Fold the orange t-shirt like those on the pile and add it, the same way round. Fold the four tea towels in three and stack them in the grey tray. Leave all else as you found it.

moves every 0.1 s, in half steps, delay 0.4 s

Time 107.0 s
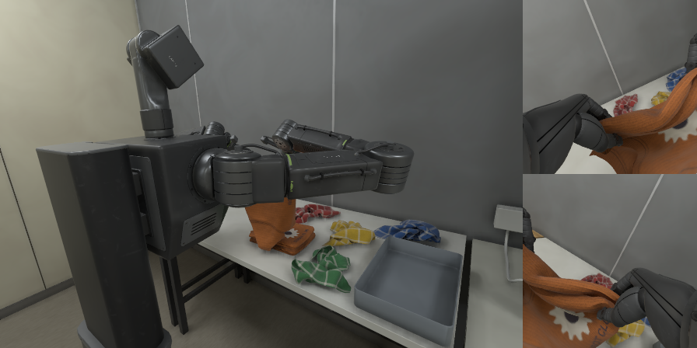C515 R521555470481594528558488581004t513526606i520543606m503543606r489540602l477539592e563533380 L486555494533594491443512419005t513474606i521456606m503457606r489459603l476460592e387533503

R497470499502502490500e494468505 L500470500e505468496
L500484500506500499500
R499494498
hold
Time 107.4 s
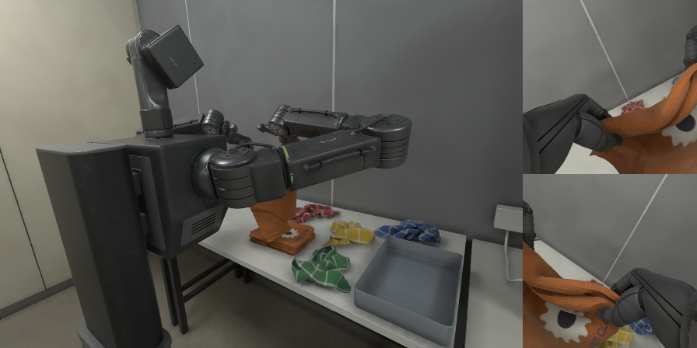C515 R521544470489595529557482580004t514526606i520543606m503543606r489540602l477539592e562519381 L487544494532595499443518420005t513474606i521456606m503457606r489459603l476460592e389520503

hold
hold
hold
hold
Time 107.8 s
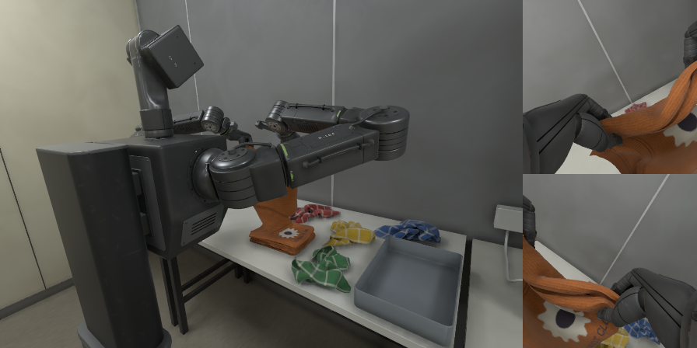C515 R521541470492595530557479579004t514526606i520544606m503543606r489540602l477539592e561515381 L487541495532595502443521420005t513474606i521456606m503457606r489459603l476460592e389516502

hold
hold
hold
hold
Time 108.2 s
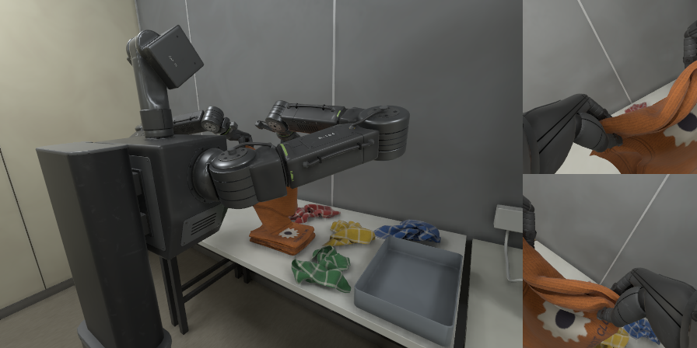C515 R521541470492595530557479579004t514526606i520544606m503543606r489540602l477539592e561515381 L487541495532595502443521420005t513474606i521456606m503457606r489459603l476460592e389516502

hold
hold
hold
hold
R509498509e498492501 L509498509e506490499
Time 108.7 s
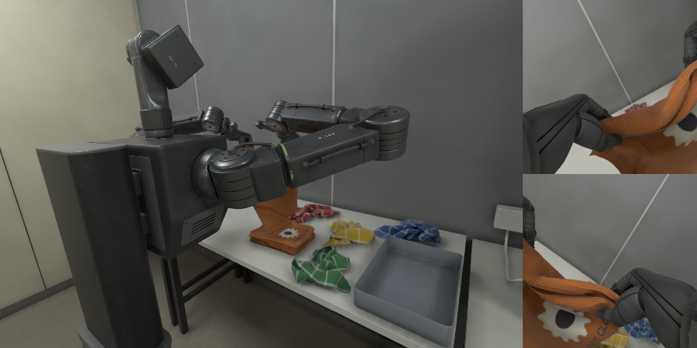C515 R521541470492595530557479579004t514526606i520544606m503543606r489540602l477539592e561515381 L487541495532595502443521420005t513474606i521456606m503457606r489459603l476460592e389516502

R520496524e495480502 L520496524e510480498
R531496541e492468506 L531496541e515468495
R541496552e490472513 L541494552e523470497
R547494560e490484522 L547494560e530482500
R550494563e493496527 L548494564e536494502
R548494559e492502532 L547496562
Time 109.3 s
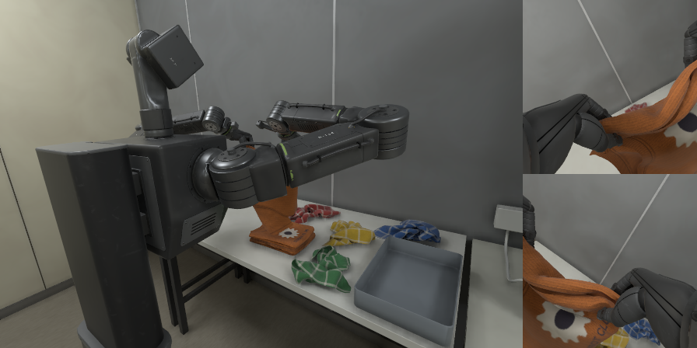C515 R523541473492595530557479579004t514526606i520544606m503543606r489540602l477539592e560512382 L489541497532595502443521420005t513474606i521456606m503457606r489459603l476460592e390513502

R545496557 L543496557
R540498550 L538496551
R533498544 L534498546
R531500541 L530500543
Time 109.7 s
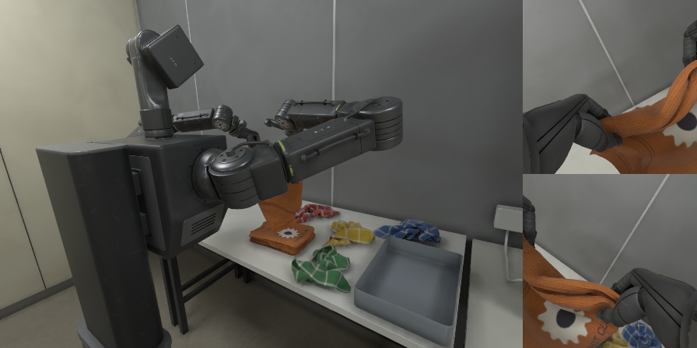C515 R530541483492595530557480580004t514526606i520544606m503543606r489540602l477539592e559510385 L496541507531595502443520420005t513474606i521456606m503457606r489459603l476460592e395511502

R529502542 L529502542
R529504540 L528502538
R527504536 L527504536
R525504532 L524506533
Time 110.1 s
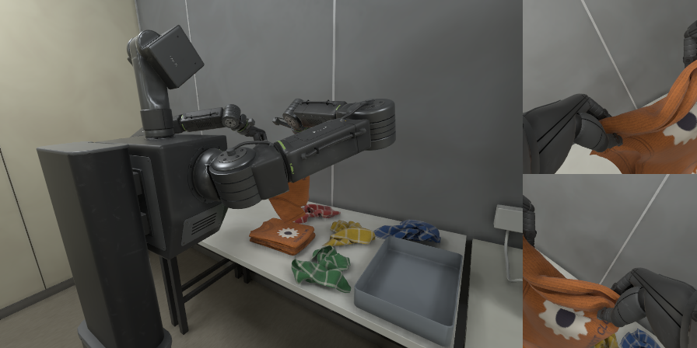C515 R536541490492595530557480580004t514526606i520543606m503543606r489540602l477539592e558511389 L502540515531595502443520420005t513474606i521456606m503457606r489459603l476460592e399512502

R521506528 L521506528
R515506519 L515506519
R508508512 L508508514
R501510502 L501512502500500500500
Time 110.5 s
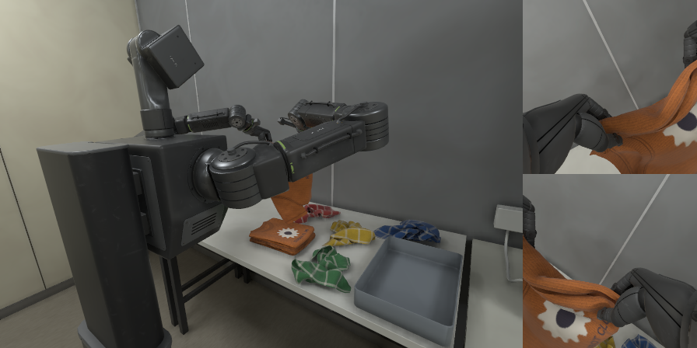C515 R542541498492595530557480580004t514526606i520543606m503543606r489540602l477539592e556512394 L507541522531595502443520420005t513474606i521456606m503457606r489459603l476460592e404513503

R494514492500500500500 L493514490
R487520480498500501500 L485520481499500503500
R480524474 L480524474
R477528469496500502500 L477528469497500503500
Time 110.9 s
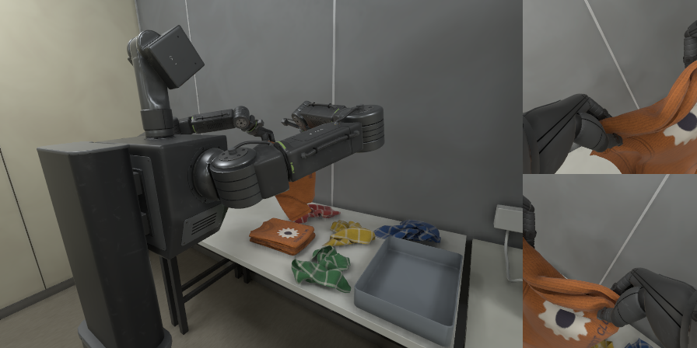C515 R544542501492595530557480580004t514526606i520543606m503543606r489540602l477539592e556513396 L510543526532595502443521420005t513474606i521456606m503457606r489459603l476460592e406514503

R475530468 L476530467
R473534464497500503500 L473532464496500502500
R471536460 L472536462
R471538458497500503500 L469538459496500502500
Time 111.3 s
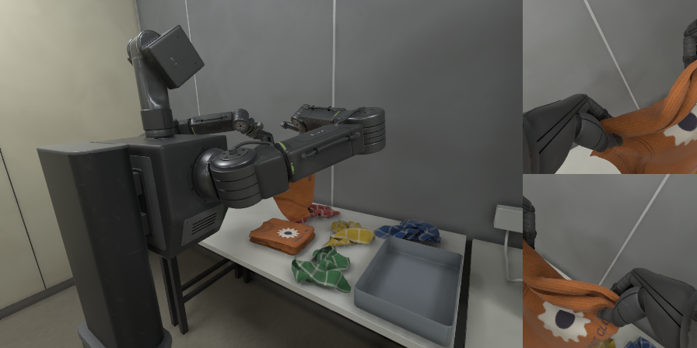C515 R542546499492595530557480580004t514526606i520543606m503543606r489540602l477539592e557515394 L508546523531595502443520420005t513474606i521456606m503457606r489459603l476460592e404516503

R470540457 L470540457
R471540458496500502500 L468540457497500503500
R471538458 L471540458
R472536462496500502500 L472536462497500503500
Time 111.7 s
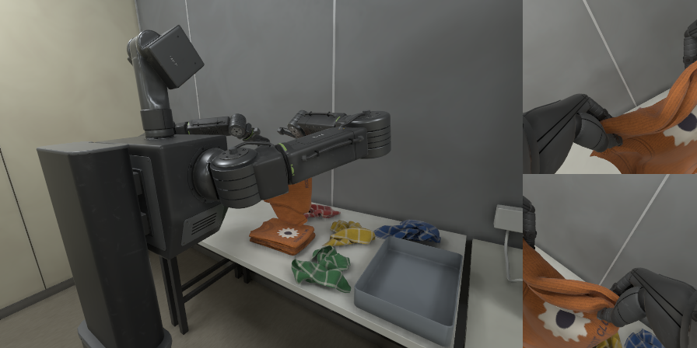C515 R539551494491595529558482580004t514526606i520543606m503543606r489540602l477539592e558517392 L505551518530595500443518420005t513474606i521456606m503457606r489459603l476460592e401518504

R474532466 L476532465
R478526470496500502500e503508492 L478526470496500502500
R482522475496500502500e503504492 L481520478496500502500
Re502500495 L486512484
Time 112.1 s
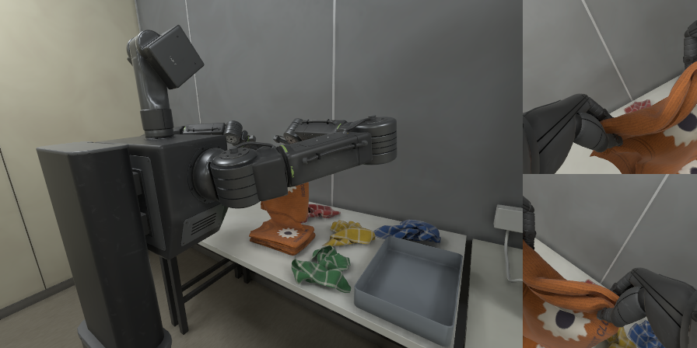C515 R534558487490596527558484580004t514526606i520543606m503543606r489540602l477539592e560521388 L499558511529596499443516420005t513474606i521456606m503457606r489459603l476460592e397521504

hold
L498502495
hold
hold
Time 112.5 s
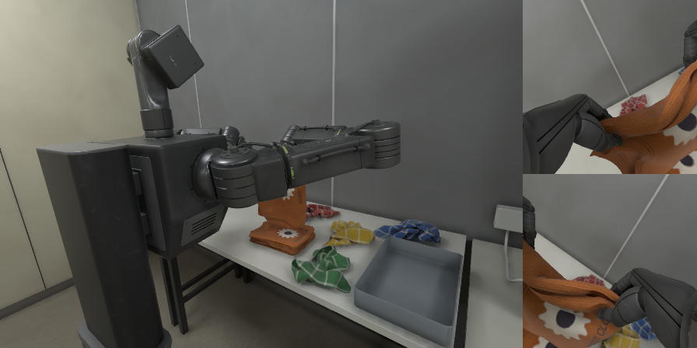C515 R531562483489596526558485580004t513526606i520543606m503543606r489540602l477539592e561522387 L496562507528596498443515419005t513474606i521456606m503457606r489459603l476460592e395523504

hold
hold
hold
hold
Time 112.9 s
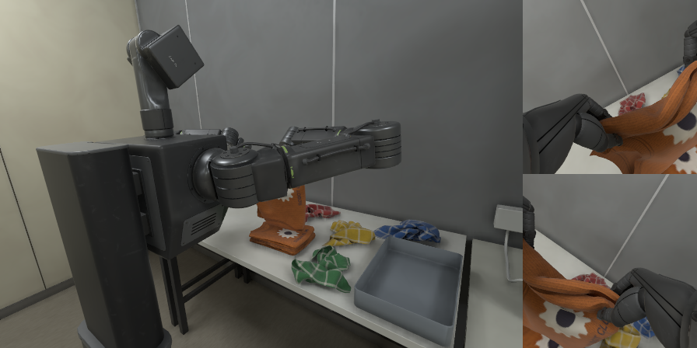C515 R530563482489596525558486580004t513526606i520543606m503543606r489540602l477539592e561522386 L496563506528596497442514419005t513474606i521456606m503457606r489459603l476460592e395523504

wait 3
R498500496
R494504492498500501500 L495502494499500503500
R490508487495500504500 L490508487497500503500
R485512481 L484512479495500504500e497496499
R482516475494500505500 L480516474494500505500
R478520470494498505500 L478520470494500505500
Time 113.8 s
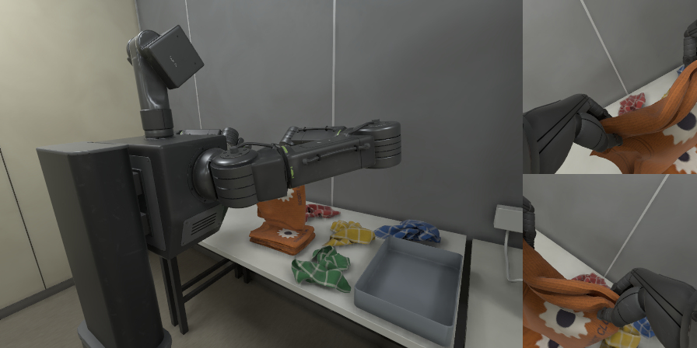C515 R530563482489596525558486580004t513526606i520543606m503543606r489540602l477539592e561522386 L496563506528596497442514419005t513474606i521456606m503457606r489459603l476460592e395523504

R476522467494498505500 L477522469494500505500
R476524465494500505500 L475524468494500505500
R476524465493500503500 L474524466494500505500
R476524467493500503500 L476524467494500505500
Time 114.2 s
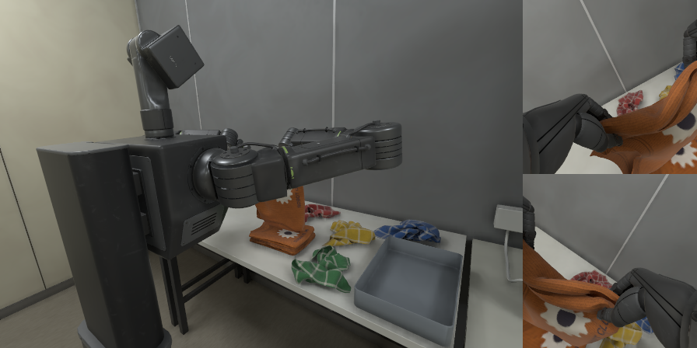C515 R528566479486596522558489581004t513526606i520543606m503543606r489540602l477539592e561523385 L494566503526597494442510419005t513474606i521456606m503457606r489459603l476460592e394523504

R475524469494500505500 L477524469494500505500
R478524470494500505500e502506495 L478524470494500505500
R479524472492500506500e501502497 L479524472492500506500
R481524471492500506500 L479524472492500506500
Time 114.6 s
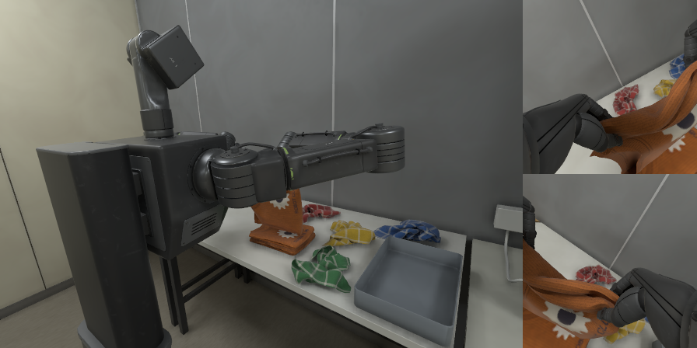C515 R525569474484597519558493581004t513526606i520543606m503543606r489540602l477539592e562524384 L490569498523597491442507419005t513474606i521456606m503457606r489459603l476460592e393524504

R481524471492500506500 L480524474492500506500
R482524473492500506500 L482524473492500506500
R480524474490500507500 L482524473492500506500
R480524474490500507500 L482524473492500508500
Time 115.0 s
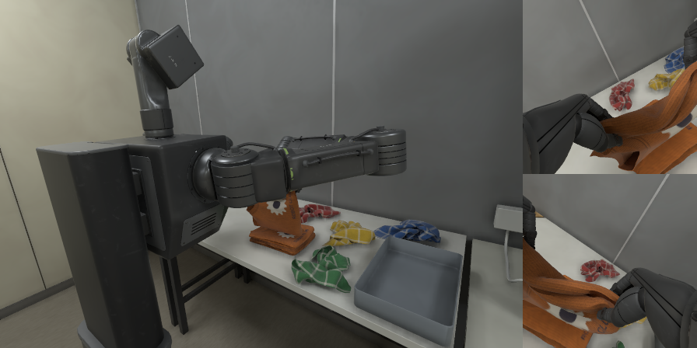C515 R521574469481597515558498581004t513526606i520543606m503543606r489540602l477539592e562525383 L487574493521597487442501419005t513474606i521456606m503457606r489459603l476460592e391526504

R482524475490500507500 L482524475492500508500
R483522477492500506500 L483522477492500508500e503502501
R487520480492500506500 L484518479490500507500
R488516483492500506500 L488516483490500507500
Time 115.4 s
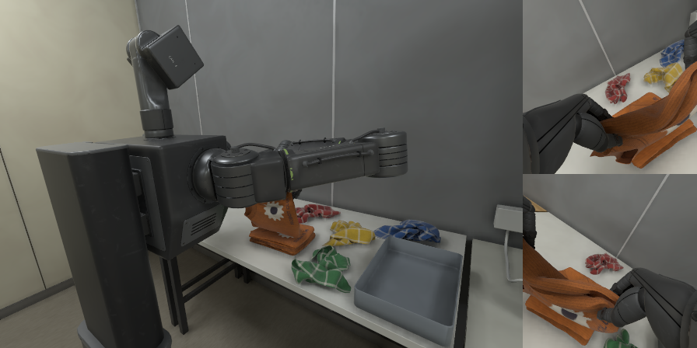C515 R518577465478597512558503581004t513526606i520543606m503543606r489540602l477539592e562526382 L484577489518597483442497419005t513474606i521456606m503457606r489459603l476460592e391528504

R489514485492500506500 L489514485492500506500
hold
hold
L497500497498500501500
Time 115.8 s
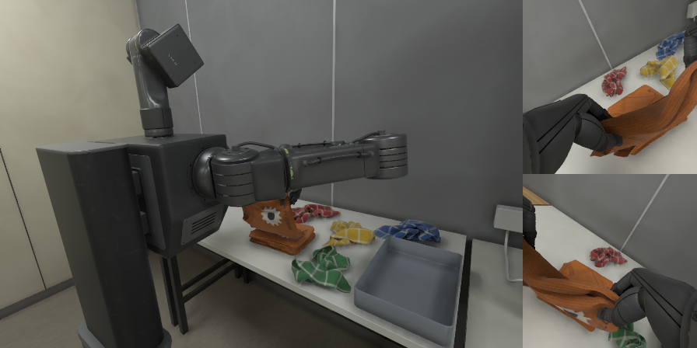C515 R515581461475597506558510581004t513526606i520543606m503543606r489540602l477539592e562527382 L481581485514597478442490419005t513474606i521456606m503457606r489459603l476460592e391528504

hold
hold
hold
R498492496498500501500 L498492496
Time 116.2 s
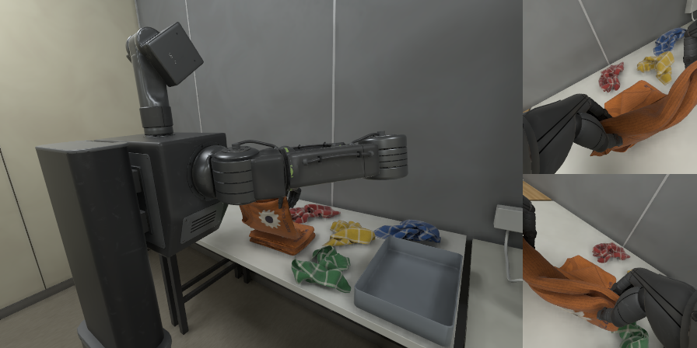C515 R514583460473596503558514580004t513526606i520543606m503543606r489540602l477539592e562528382 L480583484512596475442486419005t513474606i521456606m503457606r489459603l476460592e391529504

R496486495 L498486495498500501500
R495482494 L495482494
R495482494499500503500 L495482494499500503500
R498494495497500503500 L497492497499500503500
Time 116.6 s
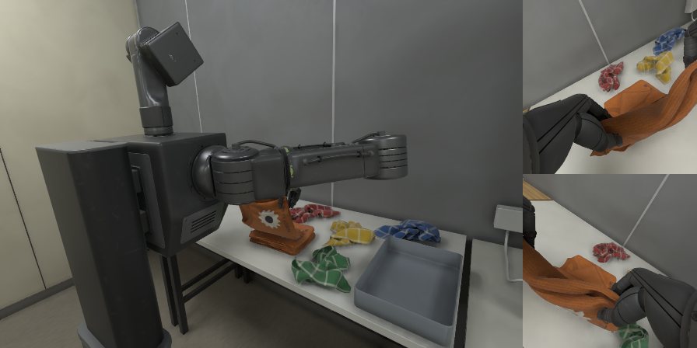C515 R514583460473596503558514580004t513526606i520543606m503543606r489540602l477539592e562528382 L480583484512596475442486419005t513474606i521456606m503457606r489459603l476460592e390529504

R500506500 L501504502
R505520506 L505520506496500502500
R510530513498500501500 L509530511
R512534517498500501500 L512534517
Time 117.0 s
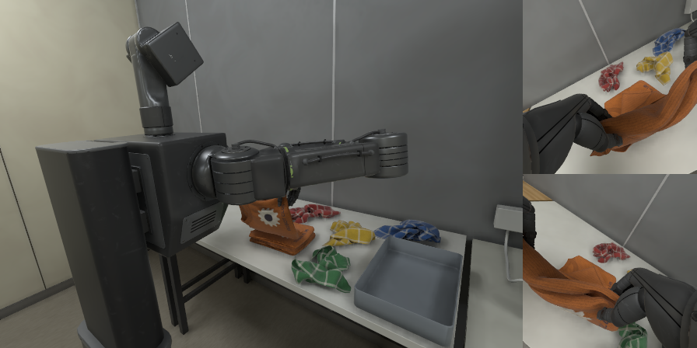C515 R513580459472596502558515580004t513526606i520543606m503543606r489540602l477539592e562526382 L479580483511596474443485420005t513474606i521456606m503457606r489459603l476460592e390528504

R515532519498500501500 L515532519498500501500
R516526521496500502500 L517528523
R520520526496500502500 L518520527497500503500
R522514530495500504500 L522514530495500504500
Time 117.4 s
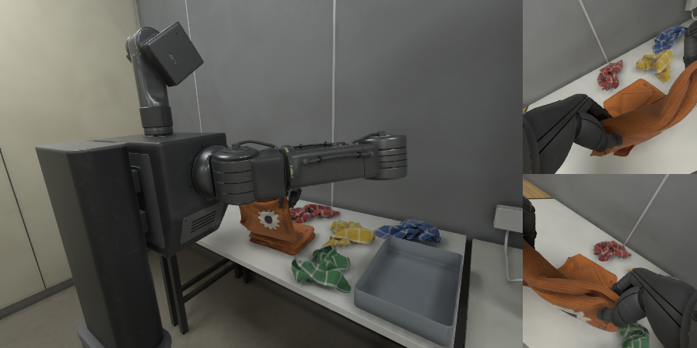C515 R515584461471596501557517580004t513526606i520543606m503543606r489540602l477539592e562529383 L481584485510596472443483420005t513474606i521456606m503457606r489459603l476460592e391530504

R526512534 L524512535
R528510538495500504500 L528510538495500502500
R529510542495500504500 L529512540495500502500
R529512542495500504500 L531512541495500504500
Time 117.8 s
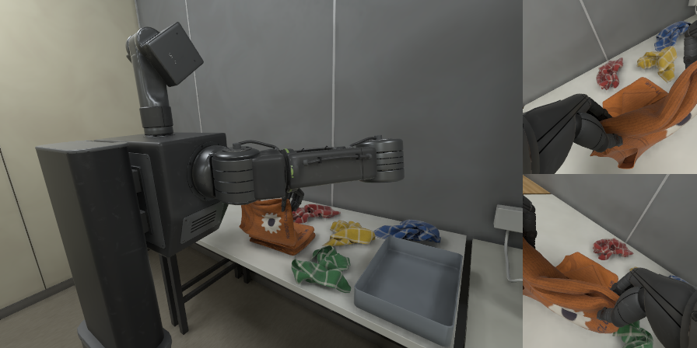C515 R518588465470595499557519580004t513526606i520543606m503543606r489540602l477539592e562530385 L484588489509595471443481420005t513474606i521456606m503457606r489459603l476460592e394532504

R532514543494500505500 L530514543494500505500
R532516543494500505500 L532514543494500505500
R532518543492500506500 L532516543492500506500
R530520543492500506500 L532520543492500506500
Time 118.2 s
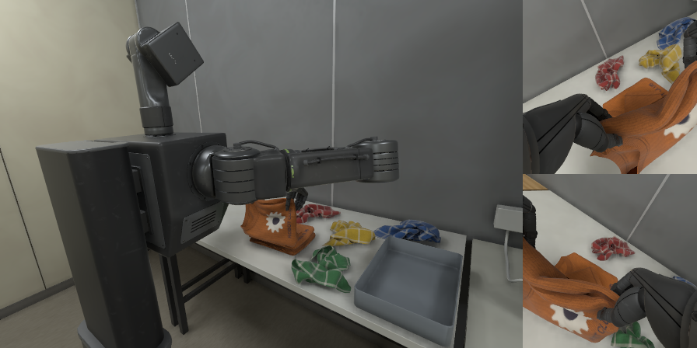C515 R522590471468595496557523579004t513526606i520543606m503543606r489540602l477539592e561531388 L488590495507594468443477421005t513474606i521456606m503457606r489459603l476460592e396532504

R532522543492500506500 L530524543492500506500
R533528544492500506500 L530530543492500506500
R532534543492500506500 L531534545492500506500
R532542543492502506500 L533542544492498506500
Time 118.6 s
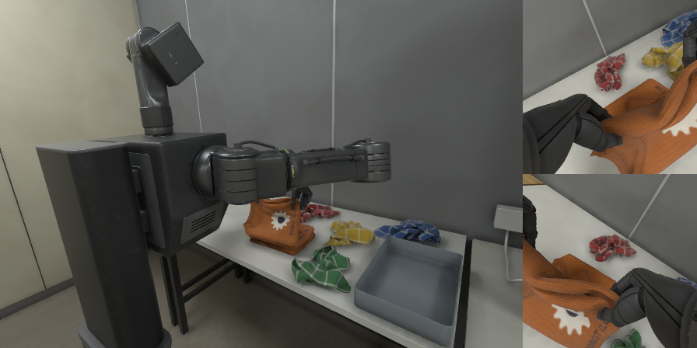C515 R527593478464593492556528578004t513526606i520543606m503543606r489540602l477539592e559533393 L493593502504593464444472422005t513474606i521456606m503457606r489459603l476460592e402534504

R530548543492502506500 L532548543492500506500
R528552538492500506500 L528550538492500506500
R524552533492500506500 L523552531492500506500
R518550527492500506500e469528544 L518550525494500505500e553526485
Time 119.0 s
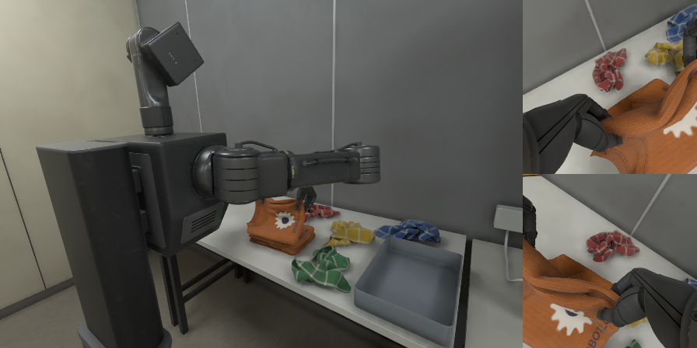C515 R533599486461591487554535577004t513526606i520543606m503543606r489539602l477539592e556536401 L499599510500591458445465424005t513474606i521456606m503457606r489459603l476460592e411537504

R514546522 L515548519494500505500
R512546517495500502500 L512546517495500504500
R512544512495500502500 L511544515495498504500
R509542511 L508542512
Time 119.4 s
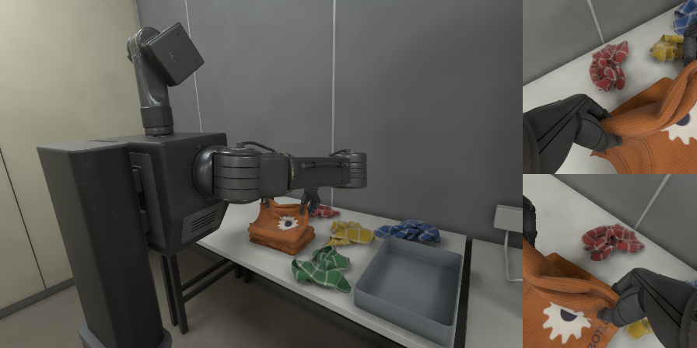C515 R537606491458589482553540575004t513526606i520543606m503543606r489539602l477539592e552540406 L503606516497589454446460426005t513474606i521456606m503457606r489459603l476460592e417541502

R507540510495500504500 L509540509497500503500
R506534508 L506534508497500503500
R504528505495500504500 L504528505495500504500
hold
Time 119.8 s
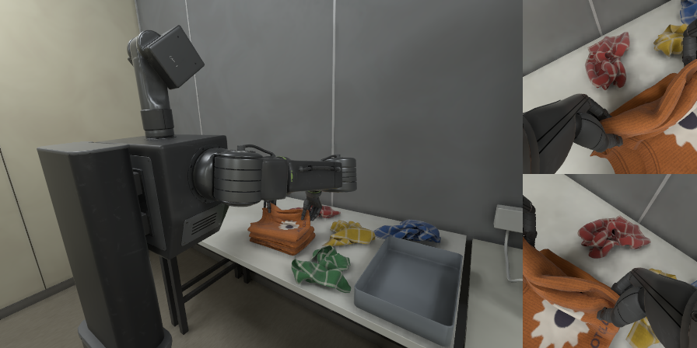C515 R539614494456587479552544573004t513526606i520543606m503542606r489539602l477539592e548545412 L505614519495587451447456427005t513474606i521456606m503457606r489459603l476460592e424545500

hold
hold
hold
hold
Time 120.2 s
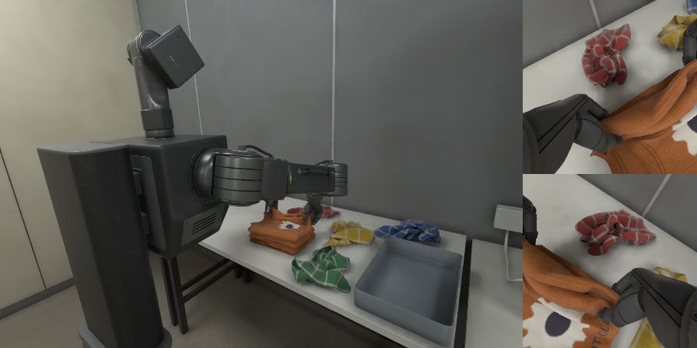C515 R540619496454586477551547572004t513526606i520543606m503542606r489539602l477539592e543549416 L506619520493586449448453428005t513474606i521456606m503457606r489459603l476460592e429549497

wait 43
R499498498506500493500t502528489i496485494m501493496l500501500 L498498501506500495500t502472489i496515494r501503498
R500498500513500490500t501517494i498495498m500501499r500506501l498506501 L500498500513500490500t501482494i497505498m500498499r500495500l497493501
R500496500518500486500t499498499i499511501m500512500r499518502l497521501 L500496500518500487500t500502498i499488500m500488499r499485501l498482502
R500494500520500487500t499486499i498522500m500522500r499523500l499526500 L500494500519500485500t500514499i502478500m500478501r500478500l501472500
R501492502520500487500t499483499i498523499m501518499r500522499 L501492502519500485500t500517499i500478498m500482500r500478499
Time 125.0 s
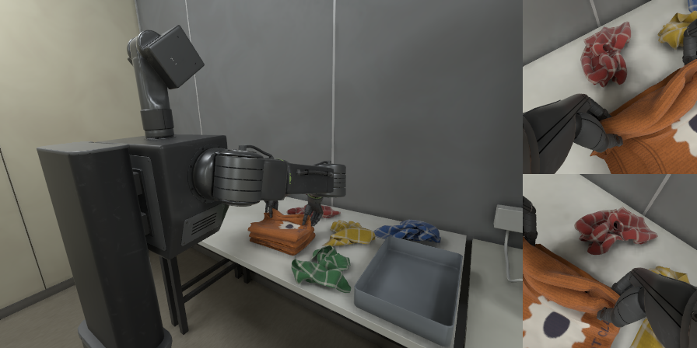C515 R540620496453585477551547572004t513526606i520543606m503542606r489539602l477539592e542550416 L506620520493586449449453428005t513474606i521456606m503457606r489459603l476460592e430550496

R502492504520500487500t499485499i498517498m501515499r501513498l502511499e516490482 L502492504519500485500t500516499i500484497m500486499r501487499
R502490504521500484500t500494500i499507499m500507500l502506499e515486485 L502492504519500485500t500506500i500494499m500494499r501494499e480490509
R503490503521500484500t500499500i500501500m500503500 L502492504519500485500i500499500l500498499
R504492505519500485500r500501500 L504490505521500484500
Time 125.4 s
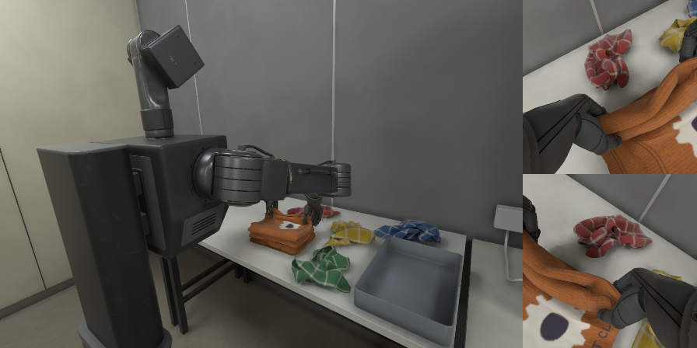C515 R541620497460590485554537576026t513520605i519558607m503558606r488558603l475561593e546548412 L507620521499590457446464424026t513480605i518441607m503441606r489442603l475438594e425549499

R505492506520500487500i500499500 L505490506521500484500t500499500
R504492509522500486500 L508490508521500484500i500501500
R508490512524500485500 L509492511521500484500
R512490517523500483500 L512492517523500483500
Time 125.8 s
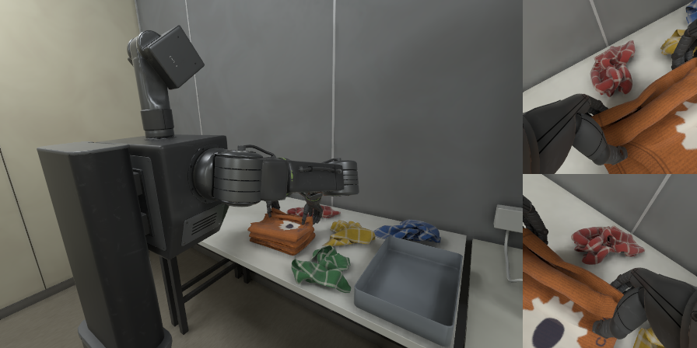C515 R541619498467594494556525579046t512510604i517569605m503568605r489567602l477569592e549547410 L507619522505594466444475421046t513490605i518431605m503432605r490433602l477431592e422548500

R514490522523500483500 L515490519523500483500
R515490524523500483500 L517490523523500483500
R517490523523500483500 L520490524523500483500
R517490523520500487500 L518490525519500485500
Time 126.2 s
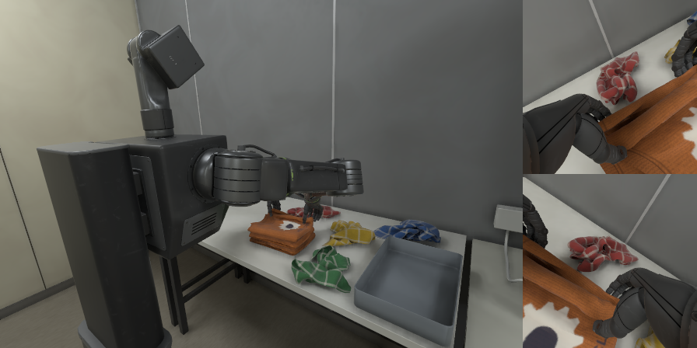C515 R543618500476597507558509581044t513511604i518568605m503568605r489568602l477570592e550547407 L509618525515597479442491419044t513489605i518432605m503432605r490432602l476430592e418548501

R519490522517500488500 L517492523517500488500
R518492525514500492500 L517492523513500490500
R517492523511500491500e489504516 L516492521511500491500e517504495
R513492518510500493500 L513490518509500491500
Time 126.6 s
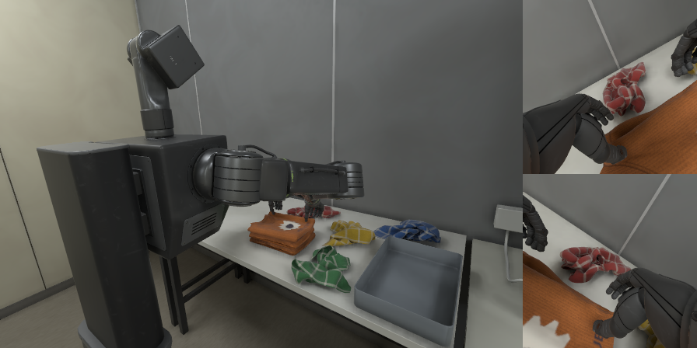C515 R546616504483597518558495581044t513511604i518568605m503568605r489568602l477570592e550548407 L512616528522597490442505419044t513489605i518432605m503432605r490432602l476430592e418549500

R510488513510500493500 L510488513510500493500
R505480506 L505480506
R500470500 L500470500
R496458495500500500500 L497456497500500500500
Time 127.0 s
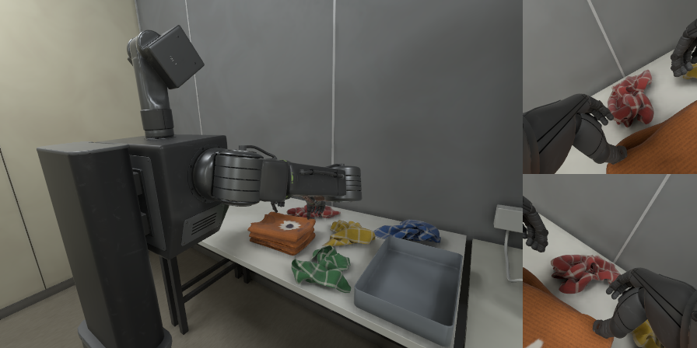C515 R550615509489596527557484580044t513511604i518568605m503568605r489568602l477570592e549550408 L515615533529596499442516420044t513489605i518432605m503432605r490432602l476430592e420551500

R495448494498500501500 L495446494498500501500
R494440492 L495440494496500502500
R494436492496500502500 L494438492
R494442492e510460498 L494444492496500502500
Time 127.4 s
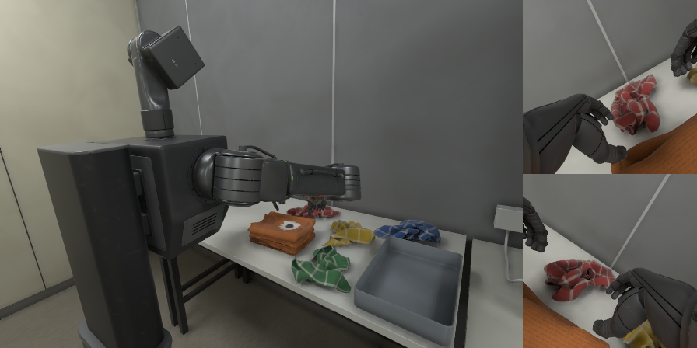C515 R551612511491595530557480580044t513511604i518568605m503568605r489568602l477570592e550549407 L516612535531595502443520421044t513489605i518432605m503432605r490432602l476430592e419549500

R497452493496500502500 L495452494
R496470495 L497470493
R497484497
R497494497 L498494496
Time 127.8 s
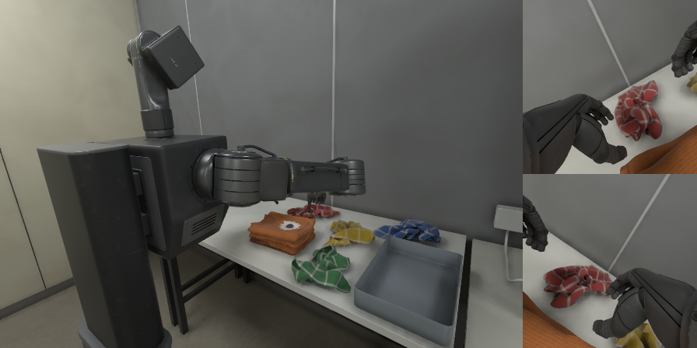C515 R550603510491595529557481580044t513511604i518568605m503568605r489568602l477570592e552543406 L516603534530595501443519420044t513489605i518432605m503432605r490432602l476430592e417544502

hold
hold
hold
hold
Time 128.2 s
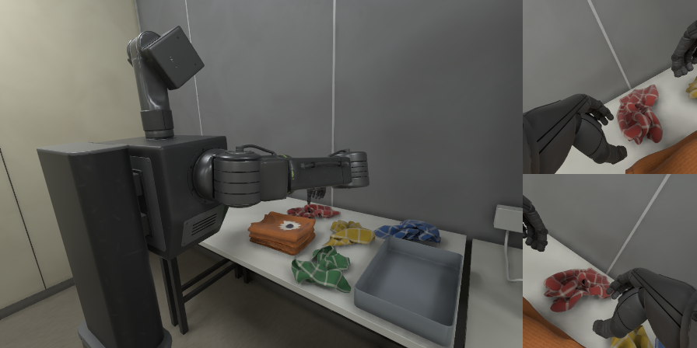C515 R549598509490596528557483580044t513511604i518568605m503568605r489568602l477570592e553540406 L515598533530595500443518420044t513489605i518432605m503432605r490432602l476430592e416542502

hold
R499496498
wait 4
R497498493 L507510501508498499500e515504495
R495498485497498499500 L518522505516498497500
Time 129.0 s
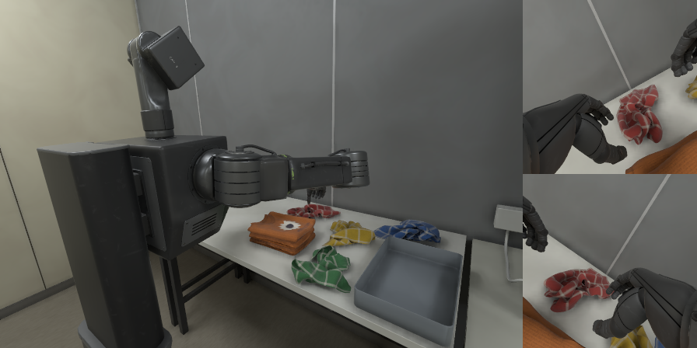C515 R549598509490596528557483580044t513511604i518568605m503568605r489568602l477570592e553540406 L515598533530595500443518420044t513489605i518432605m503432605r490432602l476430592e416542502

R495498478497496497500 L531536510524496496500
R495496474496494495500 L538546512526496495500
R493496470 L537552510528496494500
R492496468497496497500 L530554509526496495500
R491496465497496497500 L519556503521498497500
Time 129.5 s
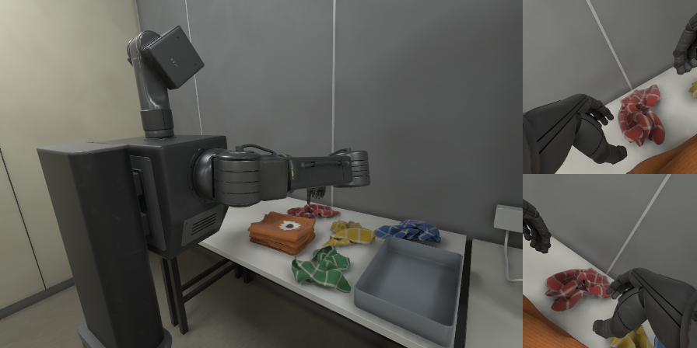C515 R549598508490596527556483581044t513511604i518568605m503568605r489568602l477570592e553539405 L518601535531595506444523421044t513489605i518432605m503432605r490432602l476430592e419544501

R490494463497496497500 L511556500
R491494460496494495500 L504558498
R490496458 L501558497
R489496457495494498500 L499550498
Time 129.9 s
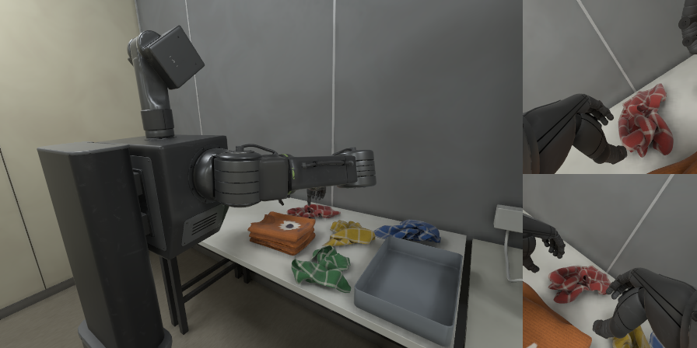C515 R549597504492596525554483582044t513511604i518568605m503568605r489568602l477570592e555539402 L523608537532593519446534423044t513489605i518432605m503432605r490432602l476430592e424551498

R488496453495496498500 L498538496e517520484
R490494452494496496500 L497522493
R489494450496496495500 L493510490
R489494450497494497500 L489504485
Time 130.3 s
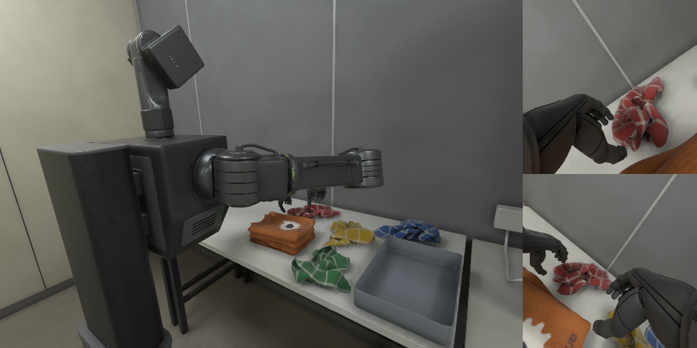C515 R547597497493597523551484584044t513511604i518568605m503568605r489568602l477570592e558538396 L524619537532592522446537425044t513489605i518432605m503432605r490432602l476430592e428559494

R488494448497494497500e511484466 L483500481
R488494448495494498500e511488465 L480500476
R486494449495496498500e510486467 L478498475
R488494448495496498500 L481498478
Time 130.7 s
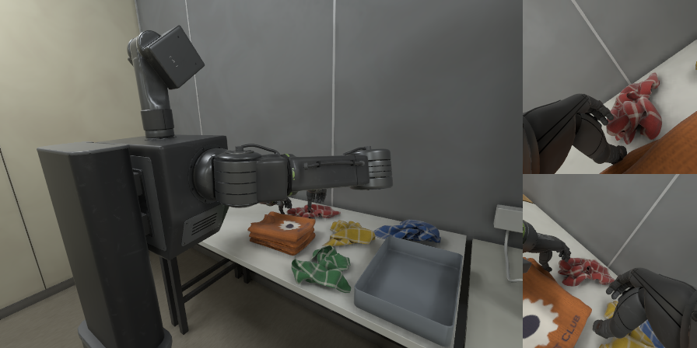C515 R546596490495598520549485586044t513511604i518568605m503568605r489568602l477570592e560537392 L524622536533592522446537425044t513489605i518432605m503432605r490432602l476430592e429560493

R488494448496496495500 L485498485
R488494448496496495500 L491488491
R488494448496496495500 L497478497t500502500
R489494450497494497500 L501458502
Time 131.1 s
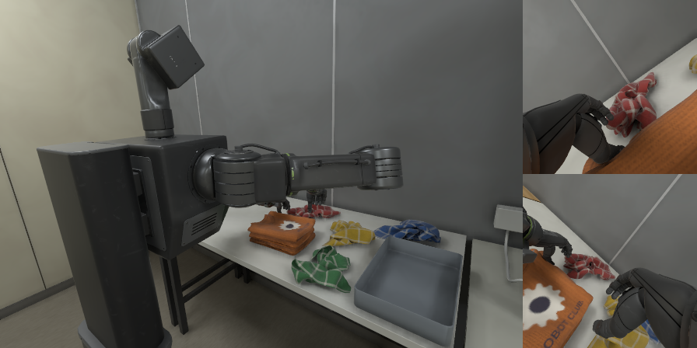C515 R545595482495598518547486587044t513511604i518568605m503568605r489568602l477570592e562535385 L521622533533592522446537425043t513488605i518432605m503432605r490432602l476430592e426561494

R489494450497494497500 L504444505t500501500e501466513
R490496452495494498500 L505434506e502460514
R489496455495496498500 L502434504e496458515
R489496457495496498500 L493438494498504505500
